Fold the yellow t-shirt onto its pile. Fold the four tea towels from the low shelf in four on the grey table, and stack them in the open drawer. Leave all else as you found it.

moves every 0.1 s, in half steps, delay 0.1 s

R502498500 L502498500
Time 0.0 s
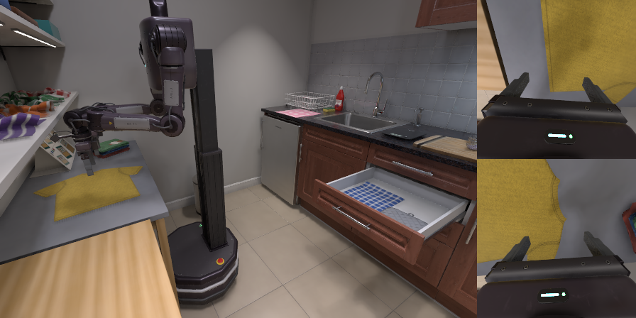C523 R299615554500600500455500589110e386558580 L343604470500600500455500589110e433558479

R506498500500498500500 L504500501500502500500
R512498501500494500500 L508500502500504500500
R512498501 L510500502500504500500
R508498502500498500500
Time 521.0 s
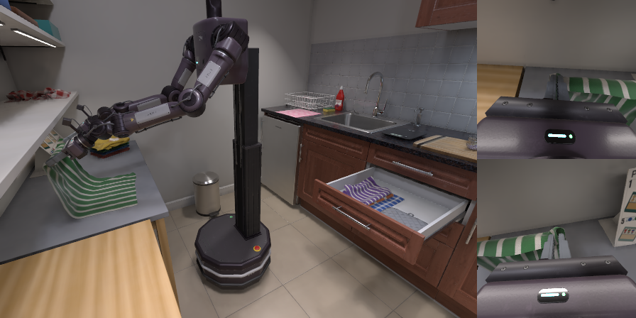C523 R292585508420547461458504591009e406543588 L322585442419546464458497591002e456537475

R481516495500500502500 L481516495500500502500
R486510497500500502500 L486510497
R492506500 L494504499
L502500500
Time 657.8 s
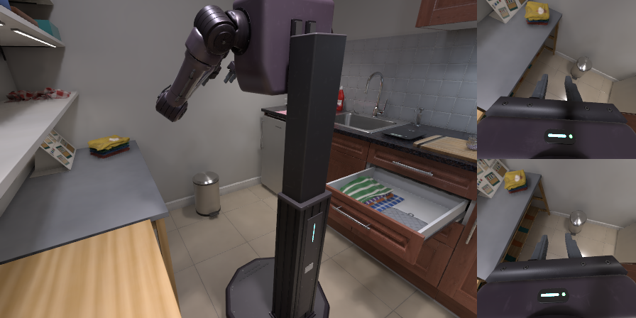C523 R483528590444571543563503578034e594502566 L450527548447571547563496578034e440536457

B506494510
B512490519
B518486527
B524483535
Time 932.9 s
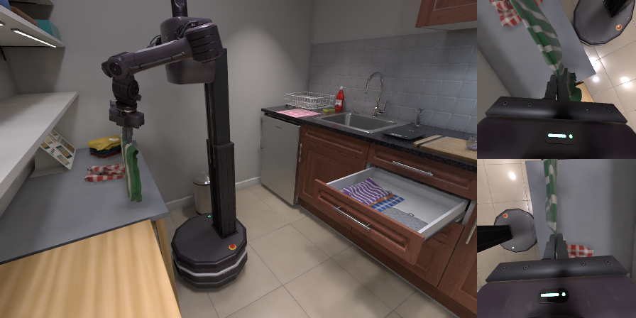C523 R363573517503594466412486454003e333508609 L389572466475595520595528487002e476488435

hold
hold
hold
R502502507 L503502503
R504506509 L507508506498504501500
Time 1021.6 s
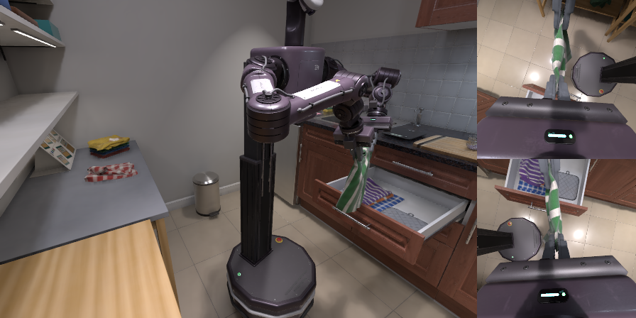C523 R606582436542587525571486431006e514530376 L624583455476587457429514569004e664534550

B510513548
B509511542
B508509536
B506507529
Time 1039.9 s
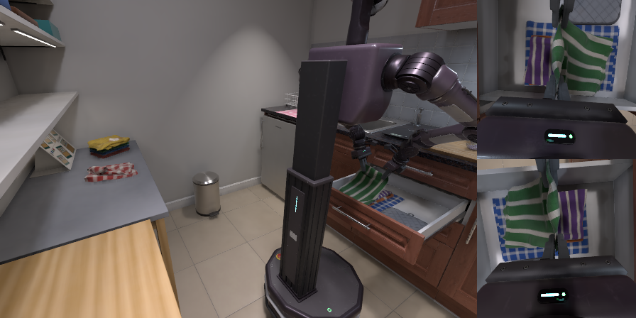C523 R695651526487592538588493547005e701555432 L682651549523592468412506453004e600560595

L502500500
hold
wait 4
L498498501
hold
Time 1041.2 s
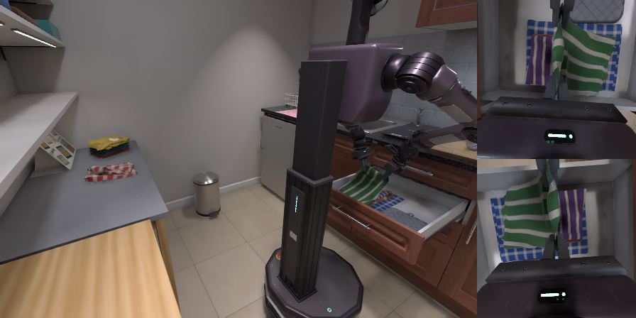C523 R696652526487592538588493547005e701555432 L683652550524592469412507454004e601560594

R515520506499500498500 L515520506
R515522506 L516524508502500499500
R516522504501500496500 L515522508503500497500
R515524506 L513522505
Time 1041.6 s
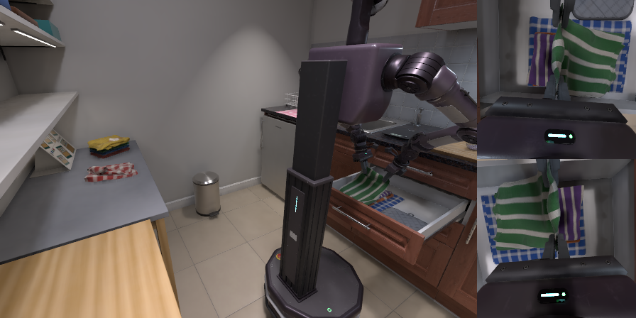C523 R699657528488592537588492547005e700557436 L687657551524592470412508454004e604561592

R513524505499500496500 L511524505502498499500
R512524503 L513524507
R512526503 L511526505502500499500
R512526503 L511526505502500500500
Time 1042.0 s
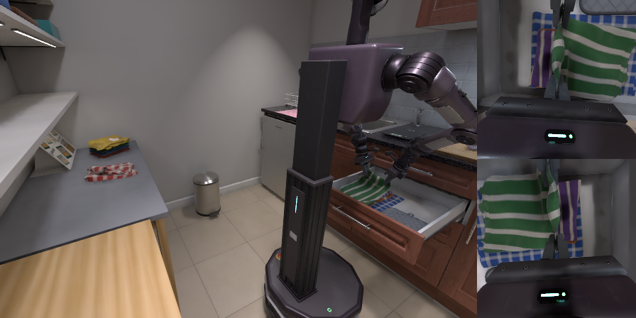C523 R703663529491592538588490547005e699559440 L690662553526592471412510453004e607563589

R510526502498500500500 L509524504
R508524502 L507524504502500500500
R506522501498500500500 L505524503
R506518501 L504520501501500502500
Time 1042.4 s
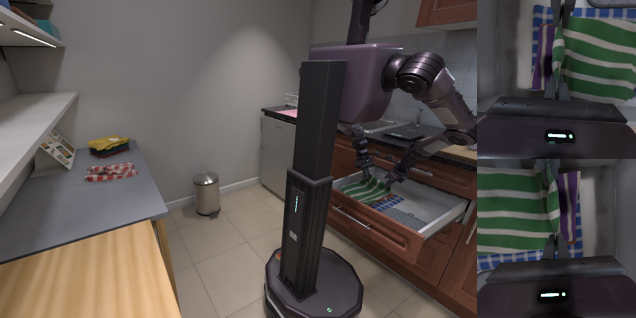C523 R705669530490592537588491546005e697561445 L692669554525593472412510454004e611565585

R504516501498500500500 L501516502
R502512499 L502510500
R500506498 L500506500
R499502498
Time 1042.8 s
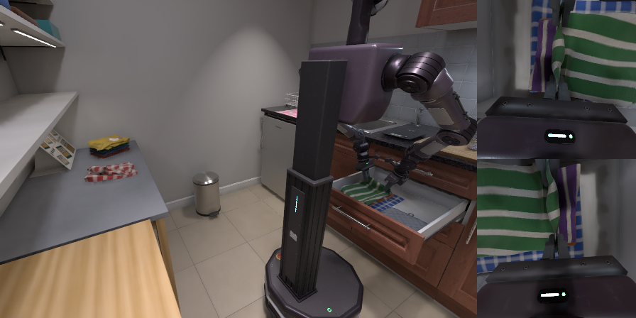C523 R706673531490593536588491547005e695562449 L693673554524593472412509454004e615566582

hold
hold
hold
R500498498498500500510 L500498500502500500510
R504498501500500500506 L503498503502500500508
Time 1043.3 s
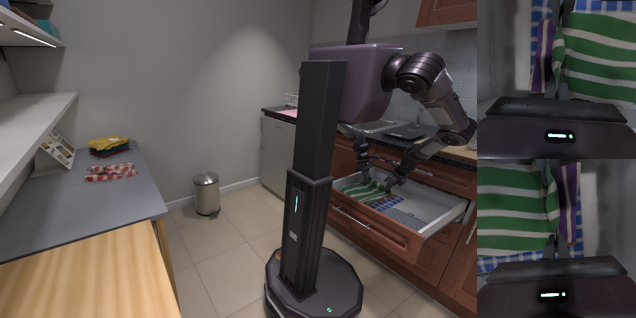C523 R706673531490593536588491547005e695562449 L693673554524593472412509454004e615566582

R509498504500500500518 L507498504500500500519
R511498505 L509496504
R511496505500500500529 L511496507500500500531
R509496504 L512496503
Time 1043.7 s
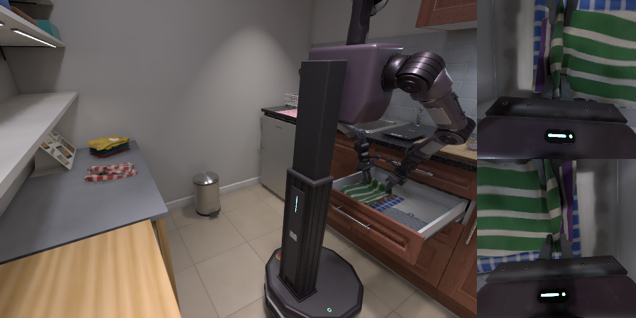C523 R708673532490593535588492546012e695562451 L695673556524593472412508454012e617566581

R509496504500500498532 L510496502500500500527
R509496504 L509496504
R509496504 L509498504
hold
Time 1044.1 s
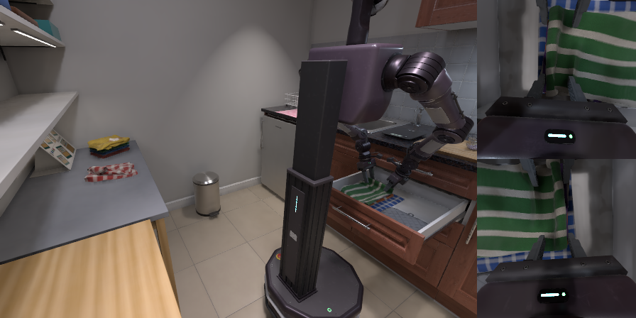C523 R711673533491593536588491546046e695562453 L698673557523593472412508454046e619565580

hold
L498496500
hold
R498498500
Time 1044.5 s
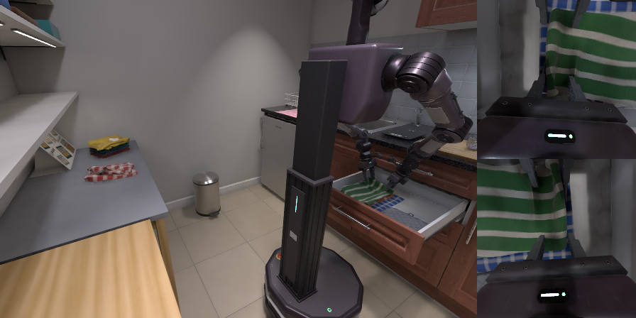C523 R711673533491593536588491546046e695561454 L698673557523593472412508454046e620565580

hold
L498498500500500498500
R502498500503500497500 L502500500504500493500
R506496501504500491500 L505500503507500489497
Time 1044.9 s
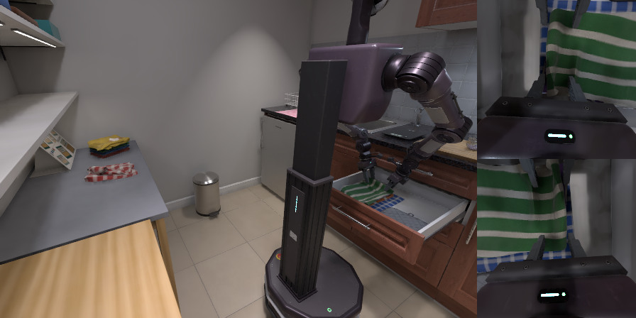C523 R712673534491593536588491546046e694561454 L699673557525593472412510454046e620565580

R506496501505500489500 L509498504507500487500
R506496501505500489496 L511498507505500487493
R504494501507500489500 L513498507505500487500
R503492503507500489494 L515496508507500487494
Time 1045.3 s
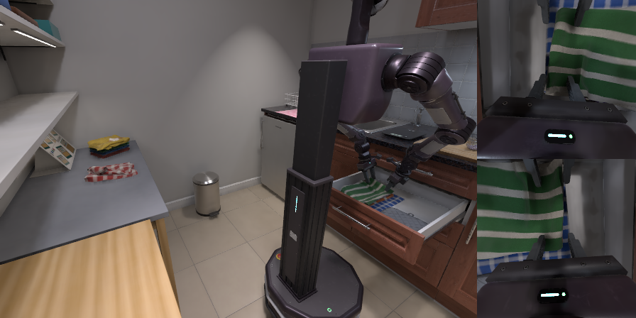C523 R713672534498592539587482546046e695562451 L701673559533591477413520455039e616566581

R504492501504500491500 L515498508507500489500
R502490500504500493500 L515498508504500491500
R499492498503500495500 L509498504
R499496498 L502498500501500496500
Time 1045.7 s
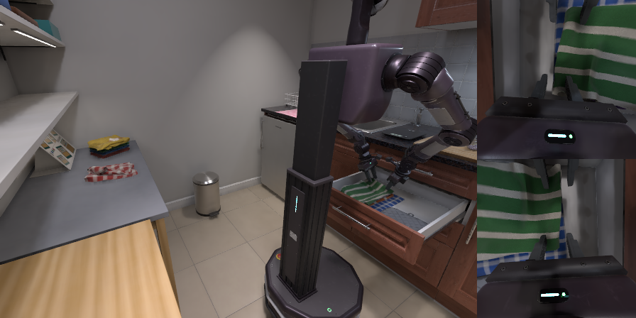C523 R714671535504590543586475545040e695562447 L705673561540590481415528456036e615566581

hold
hold
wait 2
R498498500
R498500501
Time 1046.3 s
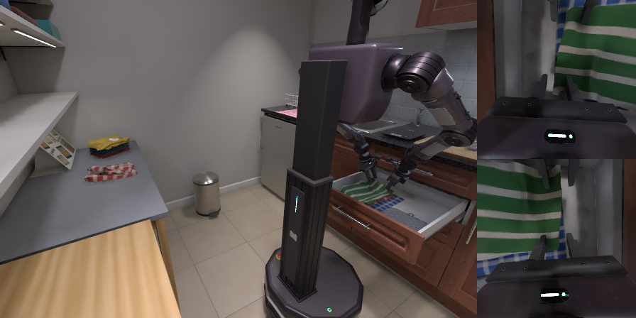C523 R714671535505590543585474545040e695562446 L705673561541589481415530456036e615567582

hold
R498498500
hold
hold
R499492498 L498490500
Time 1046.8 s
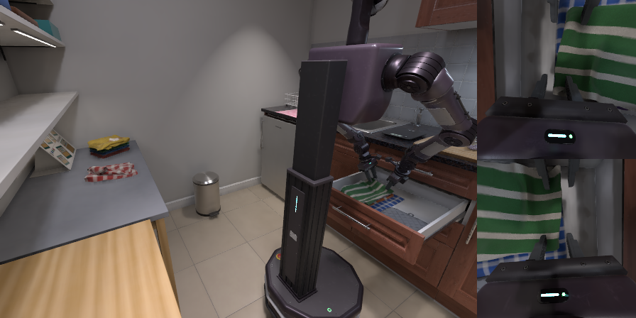C523 R714671535505590543585474545040e695562446 L705673561541589481415530456036e615567582

R497484497500500498500 L496482499502500499500
R493476496e511488488 L497472497503500497500
R491470494501500496500e515486483 L495466495501500496500
R487464493 L491458496501498496500
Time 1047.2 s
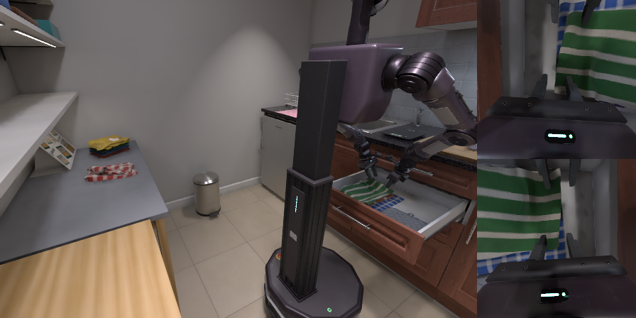C523 R713667535506590543585473545040e697561444 L705668561542589482416531456036e613566584

R484460490 L487456493502498499500
R478458488498500501500 L480458489501500504500
R474460487495500505497 L471460484498500510500e495482519
R472462487492502506500 L464464480497500512500
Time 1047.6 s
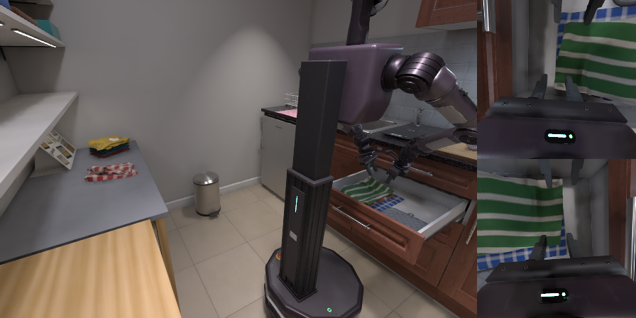C523 R709658533506590542585473545040e700558438 L701659559541589483416530456036e607563589

R471464484492502506500 L460468478497500512500
R467466483492500506500 L459466475497498512500
R469464484492500506500 L457466475499498512500
R471464484492500506500 L458466479499500510500
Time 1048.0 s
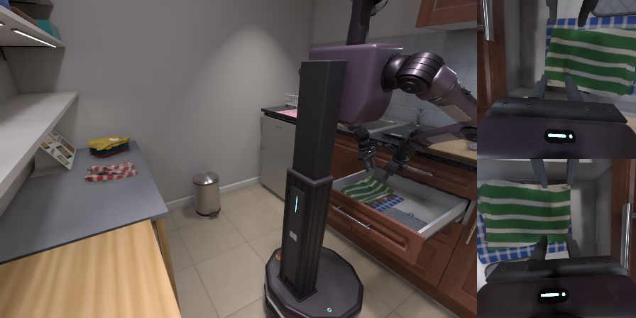C523 R703650529502593537587480546037e701555434 L692651554533592481414522454036e604560593

R471464482493500504500 L461464482499500510500
R474462481493500504500 L462462486499500510500
R474462481493500504500 L466460487499500510500
R474464479493502504500 L465460491501500511500
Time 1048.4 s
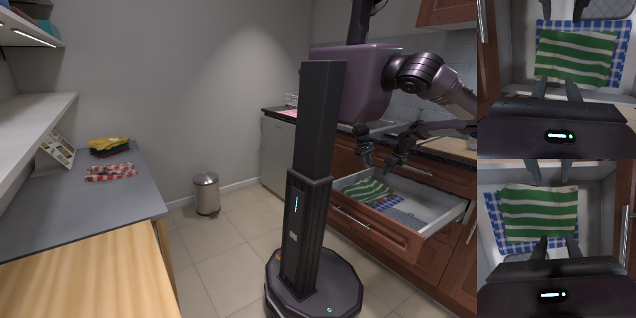C523 R697642525499595532587486547037e703552432 L684643550526595481413515454036e601558596

R477464478493502504500 L465460491501500511500
R480468481493500504500e510484502 L471464493500500508500
R482474483493500504500 L477470494500500508500
R487482486495500503500 L483478496500500506500
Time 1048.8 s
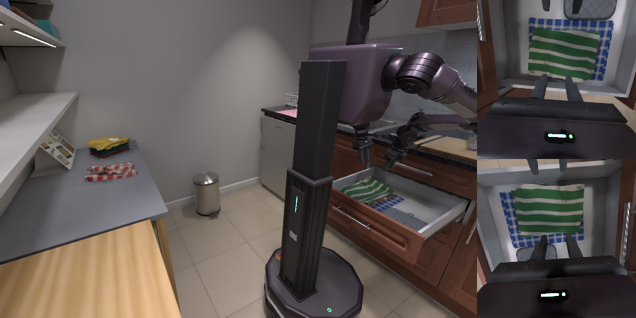C523 R692635521496596527588491546037e704549431 L677635549520596482412509454036e600556598

R492488492498500501500 L488484497
R495494495 L492492498
hold
hold
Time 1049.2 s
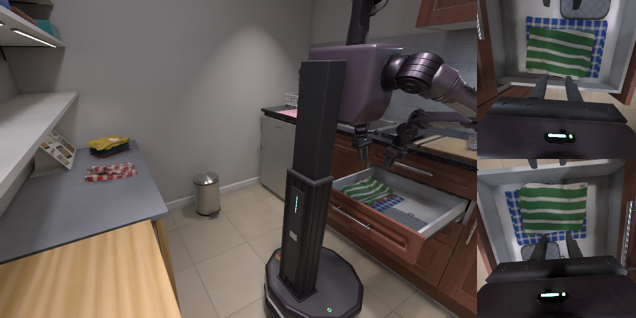C523 R691633520495597525588493546037e705548431 L675633548518597482412508454036e600555599

hold
R499498496 L497506497500500502500
R500498494 L491516494
R500496492502500500500 L486530488500500502500
R499496487 L483542485500500502497
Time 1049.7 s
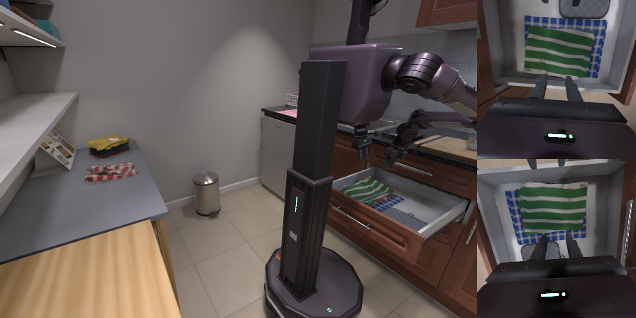C523 R691633519495597525588493547037e705548430 L674634548517597482412506454036e600555598

R500496485503500503500 L479552484499500504500
R502494484 L479556486497500503500
R504494484504500501500 L481556487497500503500
R501494486 L485556488499498504497
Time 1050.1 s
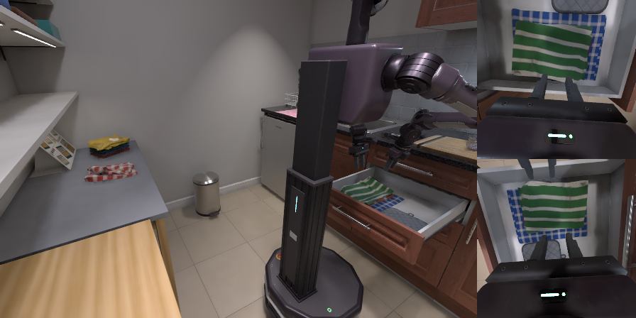C523 R692632516493596526588493546037e705547426 L670646545514597480411503454033e599559596

R502496484502498500500 L484558490
R502496484504498501500 L484558492498500501500
R501494486 L487558493e510514486
R502494484501500502500 L491558496
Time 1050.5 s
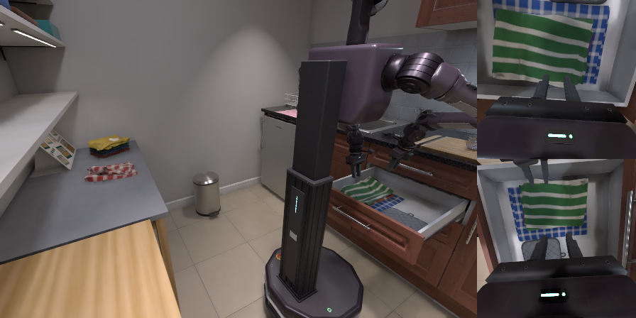C523 R692631513493595529588493547037e704546421 L667659543512597479412500453030e598563592

R501496486501500502500 L494550499500500500500
R501496488502500500500 L493540496
L495528497
L498518500
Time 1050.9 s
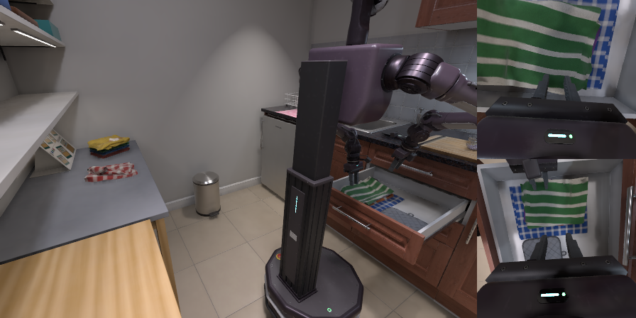C523 R693630510492595530588493547037e704545417 L666671542511597478412500453030e600566589

L500514502
R498500500 L498512500
L498512500
L499510498
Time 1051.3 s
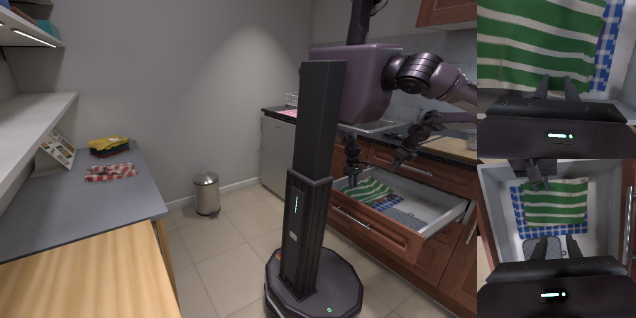C523 R693630510492595530588493547037e703545417 L666675542511597479412500453030e600568587

L495506497
L489502495
L487498495
L487498495
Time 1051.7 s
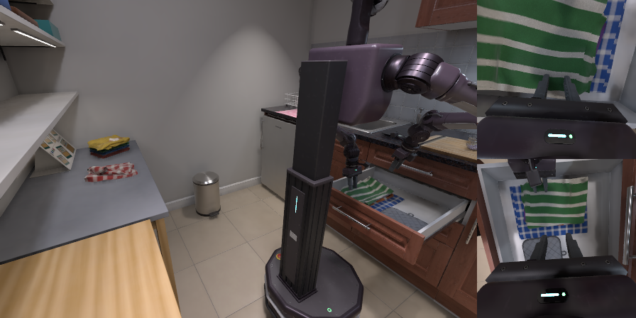C523 R693630510492595530588493547037e703545417 L665676541511597479412500453030e600568587

L487500493
L487500493
L487500495
L487500495
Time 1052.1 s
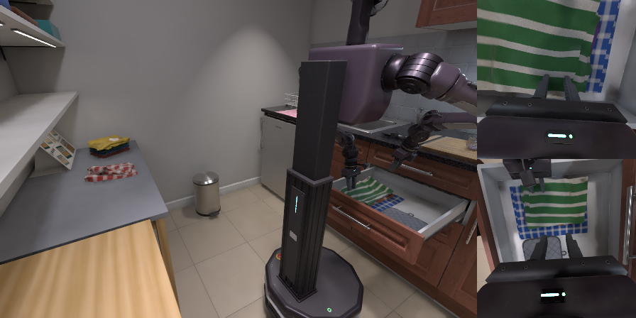C523 R693630510492595530588493547037e703545417 L662676540511597479412500453030e599568587

L487500493
L487498493
L491488496
L496476499
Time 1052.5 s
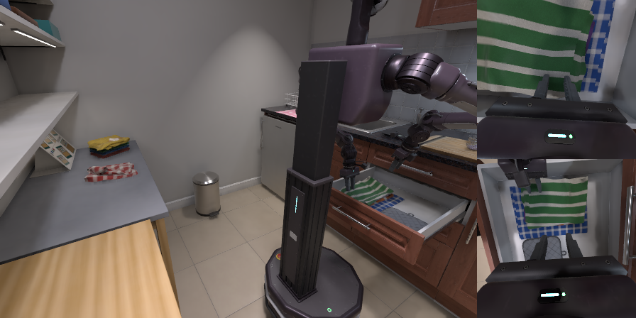C523 R693630510492595530588493547037e703545417 L660676538511597479412500453030e597569587

L500462500
L498450500
L500444500
L501444502
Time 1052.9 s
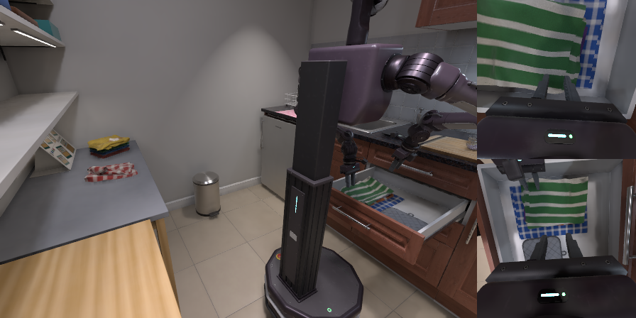C523 R693630510492595530588493547037e703545417 L659668538511597479412500453030e595566590

L504444501
L507442504
L509444504
L511444505
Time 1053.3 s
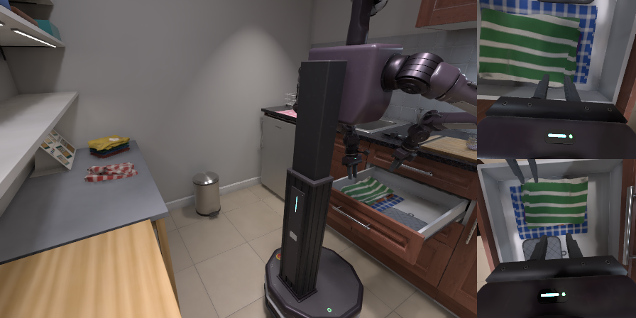C523 R693630510492595530588493547037e703545417 L661656539512597479412500453030e594562594

L513444505
L515448508e520482511
L511460507
L507474504
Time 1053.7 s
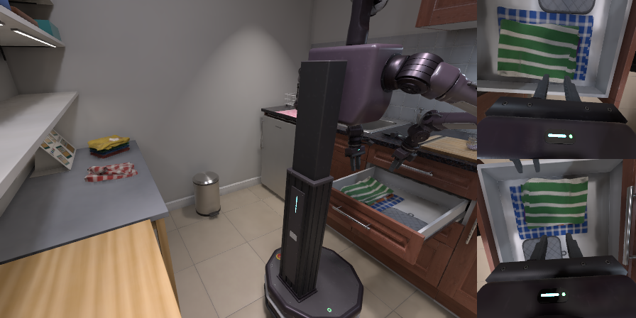C523 R693630510492595530588493547037e703545417 L664644540512597479412500453030e596559597

L504488501
hold
L498498500
hold
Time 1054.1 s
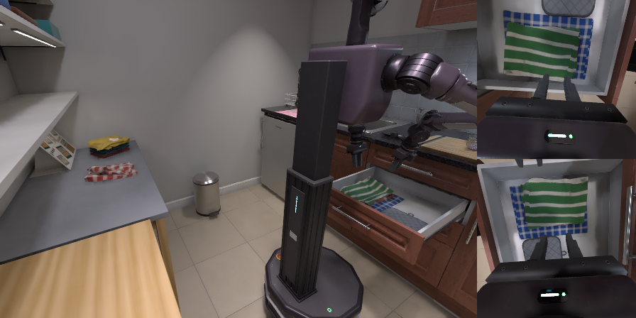C523 R693630510492595530588493547037e704545417 L665640541511597479412500453030e597558597

L498502500
L498512500
L499524498
L501542496
L499558496
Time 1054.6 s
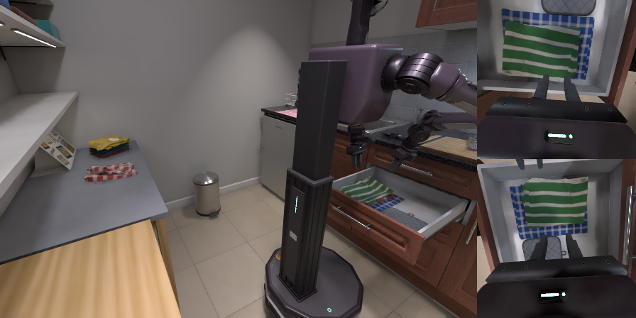C523 R693630510492595530588493547037e704545417 L665643541511597479412500453030e597559597

L499564498
L500562498
L499562496
L499562498
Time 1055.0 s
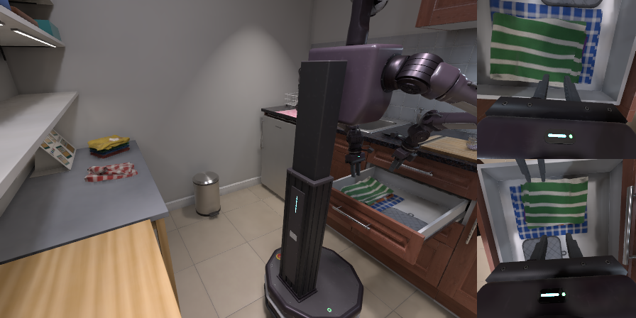C523 R693630510492595530588493547037e704545417 L665657540511597478412500453030e598563593

L499558498
L501552496
L499538498
L498522500
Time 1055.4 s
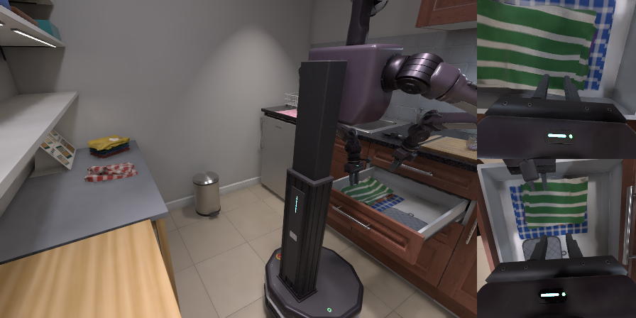C523 R693630510492595530588493547037e704545417 L666670540511597478411500453030e599567588

L498514500
L500514500
L500516500
L498516500
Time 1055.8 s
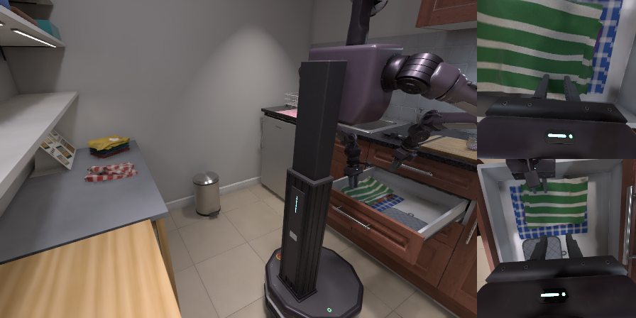C523 R693630510492595530588493547037e703545417 L666675540511597479412500453030e600569586

L498514500
L498514500
L498512500
L498510500
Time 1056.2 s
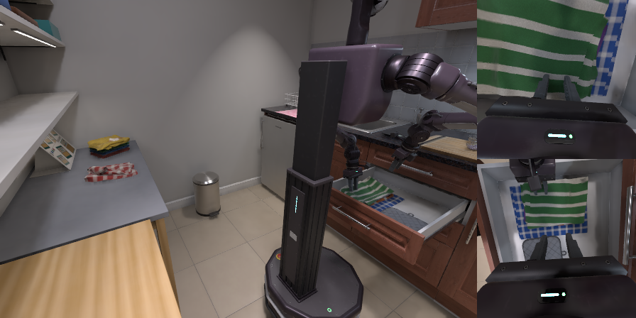C523 R693630510492595530588493547037e703545417 L666678540511597479412500453030e601570585

hold
hold
hold
hold
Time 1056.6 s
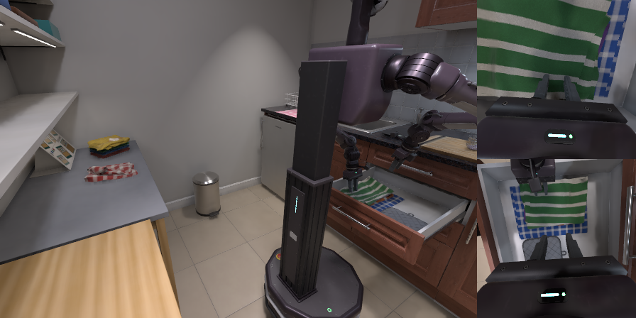C523 R693630510492595530588493547037e703545417 L666680540511597478412500453030e601570584

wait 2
L496500499
L494500499
L491500496
L487502495
L487502495
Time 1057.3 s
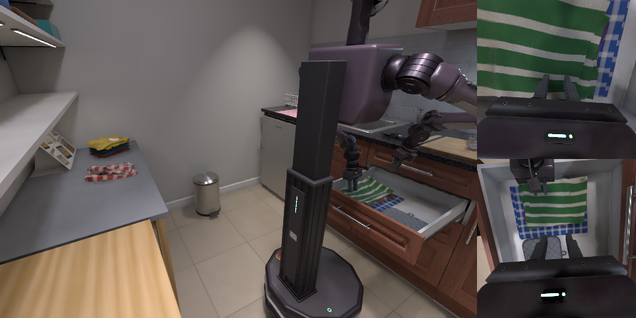C523 R693630510492595530588493547037e704545417 L665680539511597479412500453030e601570584

L485500494
L485500494
L485500494
L485500494
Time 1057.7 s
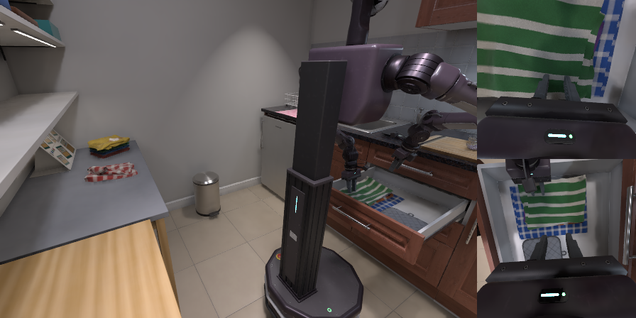C523 R693630510492595530588493547037e703545417 L663680538512597479412500453030e599570585

L485502494
L489502495
L493500496
L494500499
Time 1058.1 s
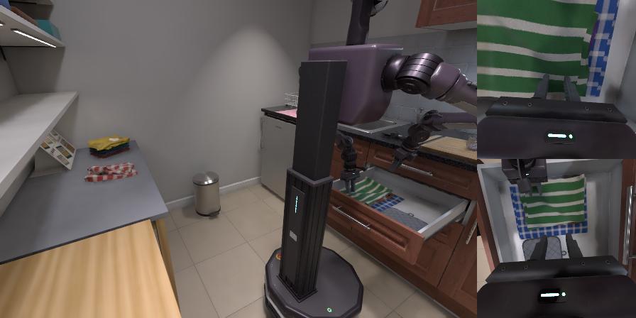C523 R693630510492595530588493547037e704545417 L661680537511597479412500453030e598571585

hold
hold
hold
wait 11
L498492500
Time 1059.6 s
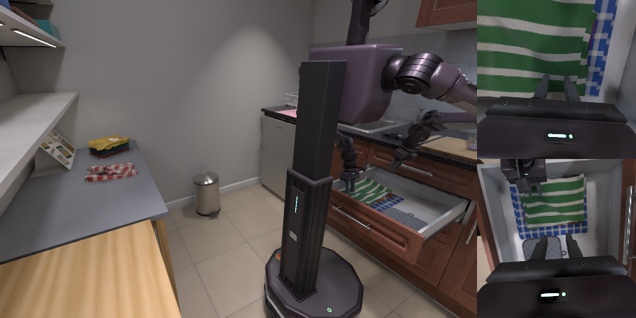C523 R693630510492595530588493547037e703545417 L660680537511597479412500453030e597570585

L498482500e506490508
L500470500
L502458500
L503448503
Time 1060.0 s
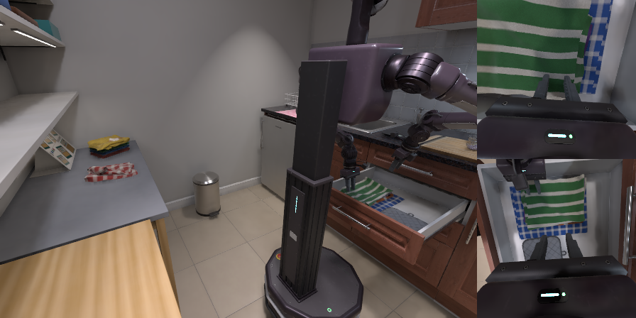C523 R693630510492595530588493547037e703545417 L660675537511597479411500453030e597569587

L504440501
L501438502
L503438503
L505440503
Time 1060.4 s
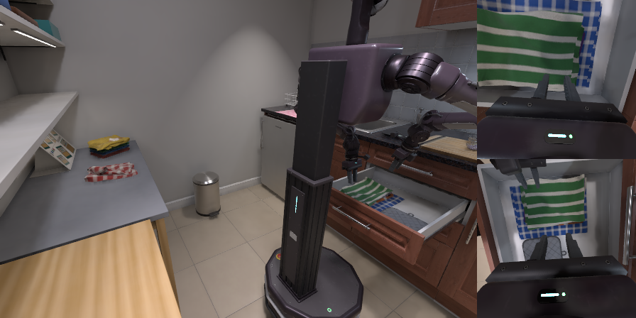C523 R693630510492595530588493547037e703545417 L661662538511597479412500453030e595565591

L505440505
L503440503
L505440503
L505440503
